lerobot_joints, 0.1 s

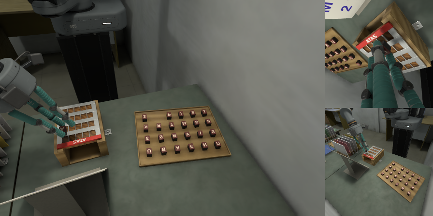R joints 30 -12 45 87 8 68 -53, 601 -88 138, 0 40 -91, -1 -91 -40, 26. Torso joints 764. Camera 1000 28 562, -65 27 -71, 34 94 5
{"j1.pos": 29.8, "j2.pos": -12.1, "j3.pos": 45.1, "j4.pos": 87.3, "j5.pos": 8.3, "j6.pos": 68.3, "j7.pos": -52.5, "grip.pos": 21, "t1.pos": 763.9}

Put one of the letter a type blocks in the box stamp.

{"j1.pos": 29.9, "j2.pos": -12.0, "j3.pos": 45.4, "j4.pos": 87.4, "j5.pos": 8.4, "j6.pos": 67.1, "j7.pos": -52.6, "grip.pos": 17, "t1.pos": 763.9}
